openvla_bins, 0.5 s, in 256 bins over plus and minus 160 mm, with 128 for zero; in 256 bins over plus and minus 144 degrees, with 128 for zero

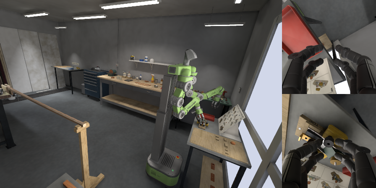R 715 311 1499, 30 94 19, -10 -17 98, 26, tips 18 -21 147, 18 21 147, -18 20 146, -18 -20 146. L 1026 178 1727, -9 95 32, 88 -7 46, 26, tips 18 21 146, 18 -21 147, -18 -21 147, -18 21 147. Base. Camera 766, 8 -94 -32

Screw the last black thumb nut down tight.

120 126 138 120 78 119 53 128 128 128 128 128 128 128 128 128 128 128 128 128 128 128 128 128 128 52 128 128 128 128 128 128 128 128 128 128 128 128 128 128 128
